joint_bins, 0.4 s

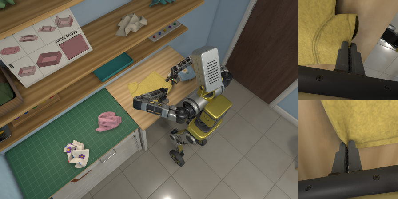R joints 88 25 -122 91 -93 57 -32, 439 -117 791, 0 0 -100, 98 17 0, 4. L joints 89 32 -123 116 -107 61 9, 334 119 806, 0 0 -100, -99 -17 0, 3. Torso joints 422. Base. Camera -242 702 2303, 40 -31 -86, -64 -77 -3

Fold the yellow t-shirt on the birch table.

140 136 128 156 123 134 152 1 150 140 134 147 146 139 119 0 128 128 128 128
